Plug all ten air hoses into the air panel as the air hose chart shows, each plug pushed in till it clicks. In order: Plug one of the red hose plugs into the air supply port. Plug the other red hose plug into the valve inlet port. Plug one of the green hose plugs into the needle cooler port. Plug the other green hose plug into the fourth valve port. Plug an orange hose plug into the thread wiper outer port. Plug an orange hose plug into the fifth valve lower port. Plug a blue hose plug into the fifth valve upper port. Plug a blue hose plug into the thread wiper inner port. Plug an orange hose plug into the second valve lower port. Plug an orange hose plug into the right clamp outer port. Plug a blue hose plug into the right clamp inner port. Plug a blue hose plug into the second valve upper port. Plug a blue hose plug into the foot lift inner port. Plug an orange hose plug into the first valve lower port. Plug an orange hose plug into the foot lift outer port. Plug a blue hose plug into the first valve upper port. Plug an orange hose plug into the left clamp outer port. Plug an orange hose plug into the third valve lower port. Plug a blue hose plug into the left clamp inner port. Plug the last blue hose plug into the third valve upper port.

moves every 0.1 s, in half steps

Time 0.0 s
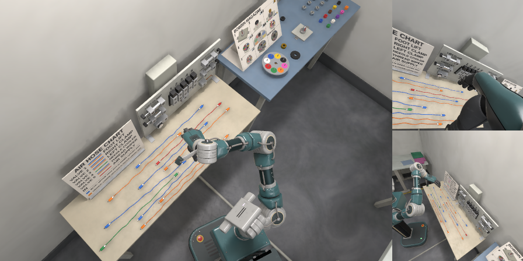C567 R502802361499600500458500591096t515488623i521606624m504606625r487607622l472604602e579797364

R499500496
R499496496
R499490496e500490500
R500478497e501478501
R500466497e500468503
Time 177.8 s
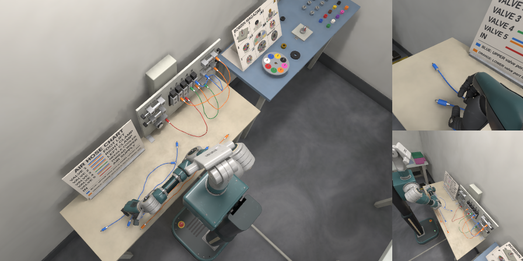C567 R431908302492592461410510542009t517530607i518565608m507544574r490540566l478539560e515864368

R556446587470480472500e533464620
R565444603469478474500e546456626
R571450609473476476500
R574458611480476480500
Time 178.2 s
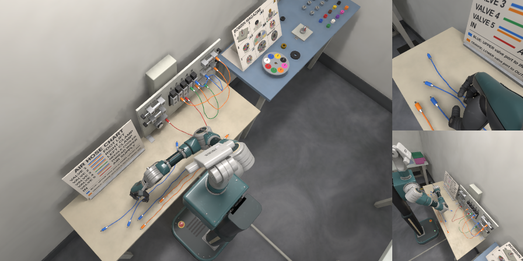C567 R445898323515582445409533525009t517530607i518565608m507544574r490540566l478539560e524856392

R574464611488476485500
R573472613497476493500
R573482613507476497500e578440575
R575490614517476503500e580438565
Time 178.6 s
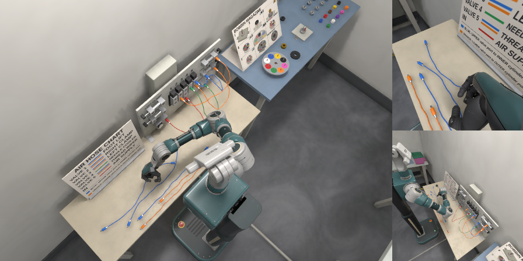C567 R460893347527581449408537510009t517530607i518565608m507544574r490540566l478539560e540846410

R574498611528478508500e583442552
R574508608537478512500
R570514603545478514500
R563520599550480518500
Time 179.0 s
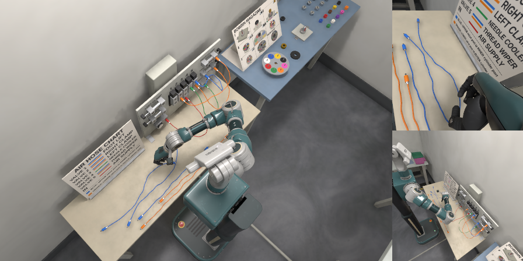C567 R474895370524594477403526504009t517530607i518565608m507544574r490540566l478539560e557835419

R558526591555482518500
R555530582556484519500
R547534575559486519500
R540542568559486519500
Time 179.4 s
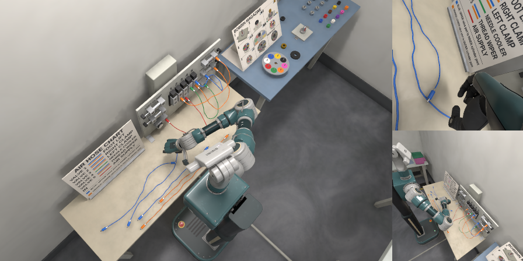C567 R484902389511598518401511500009t517530607i518565608m507544574r490540566l478539560e573831419

R529550559558488518500
R521558546556490516500
R511554531548492514500e513532475
R505542518536494511500
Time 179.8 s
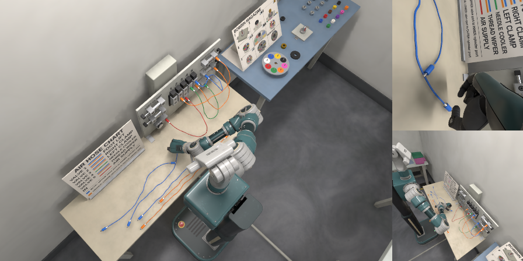C567 R488912399498586551400501495009t517530607i518565608m507544574r490540566l478539560e579836414

R499524509522496507500
R499512502
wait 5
R499498497
hold
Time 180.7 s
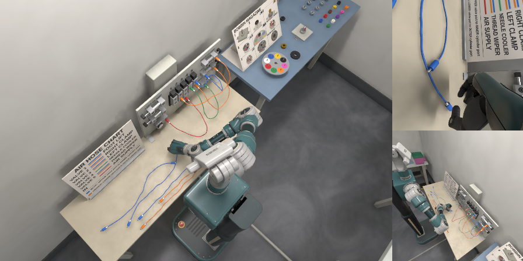C567 R487914400496582556400499494009t517530607i518565608m507544574r490540566l478539560e579838412

hold
R499510509504500500500
R499522521509498501500
R499530528513498501500
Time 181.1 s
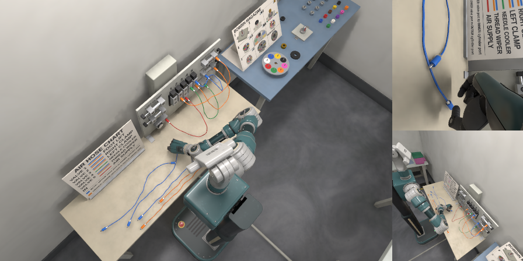C567 R487917403495580560400499493009t517530607i518565608m507544574r490540566l478539560e579839412

R498530525512498500500
R499530516507498500500
R500528507
R500518500
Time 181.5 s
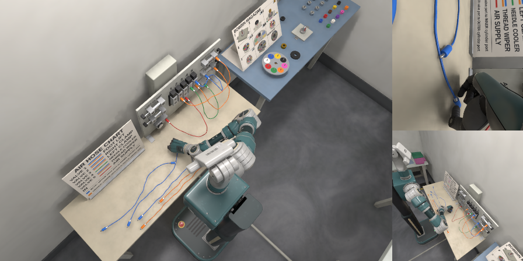C567 R487923407494577563400499492009t517530606i518564608m507544574r490540566l478539560e578842410

hold
hold
R500500500t501503500i500498500
Rt501505500i501495500
hold
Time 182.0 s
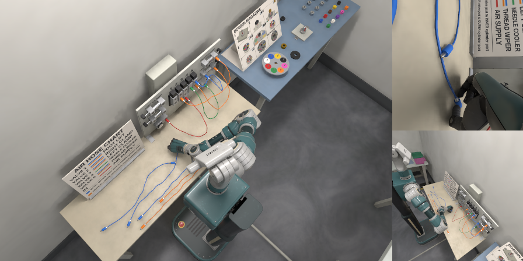C567 R487923407494577563400499492007t517532606i518563607m507544574r490540566l478539560e578842410

R500500500i500495500
Ri500496500
Rt500497500i500500501
Rt501502498i501496498m500500499r500500499l501500499
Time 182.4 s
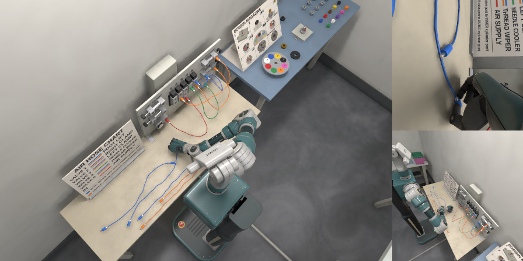C567 R487923407494577563400499492003t517534606i518559608m507544574r490540566l478539560e578842410

R503500499t501508495i502491495m500500497r500500497l501500497
R502496497t502513493i503488492
R502490494t501510495i502490494m500500497r500500497
R501476491t501507498i500492497m500500497r500500497l501501497
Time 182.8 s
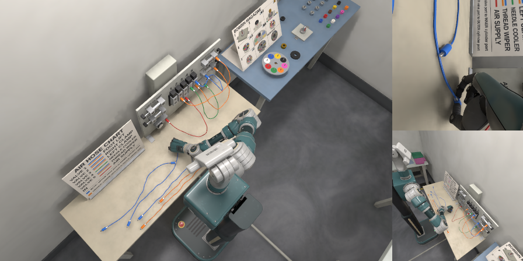C567 R487922407494578563400499492001t518535605i523558607m507544571r490540563l479539557e578841410

R499464490501500498500t501505499i497494498m500500497
R495450485501502491500m500500497r500500497
R490444479499504478500m500500497r500501497l500500498e473486521
R483442478497504463500t501506496m500500497l500500498e445488527
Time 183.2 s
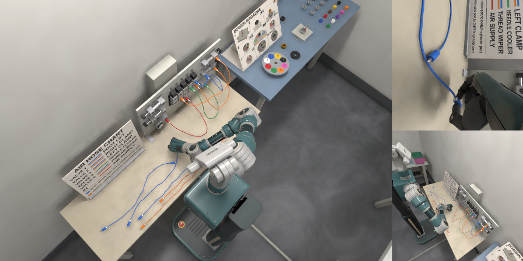C567 R487913405500578563400506493002t518534606i519558608m507544567r490540560l479540554e577839413

R482444479494504449500m500500497r500501497l500500498e424490527
R493440493490504441500t501508496i501492496m500500497l500501498e422482529
R504434512486502439500t500510495i501491495m500501498r500501498e432468533
R521432537481502441500t501511495i502490494e457452534
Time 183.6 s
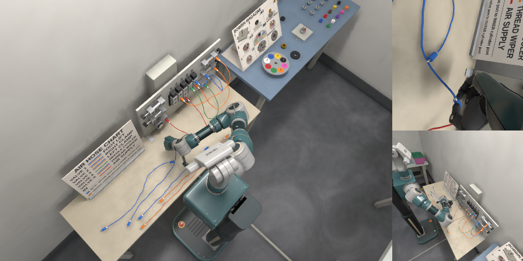C567 R486901404530575559409542494002t518534606i519558608m507544563r490541557l479541552e562835418

R535430557474500443500t501512493i502488493m500501499r500501499l500501499e479440534
R548432573466498450500t501514492i502487492r499502499
R555432582459494460500
R559430590453490477500t501515492i502485491
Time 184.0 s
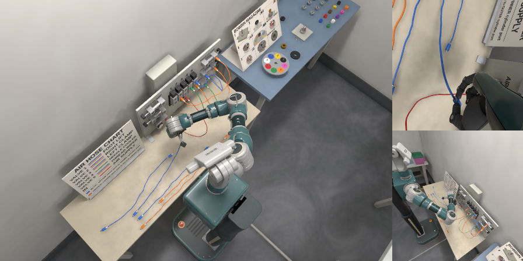C567 R496888418555571544429568480001t518535606i523557608m507545563r490543556l478542551e562823424

R562428596451486495500
R564426600457482515500
R569424600464478531500
R569422600475478543500
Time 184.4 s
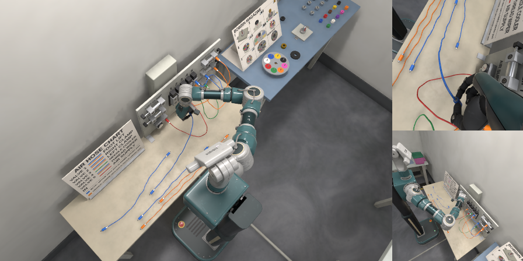C567 R508874438545585527430553452001t516535606i520558609m507545563r490543556l478542551e581810424

R569426600485478550500
R568430602495478553500t504512494i502486491
R569434605502480553500t504513493i502485490
R569442608509482553500t504510495i502489493
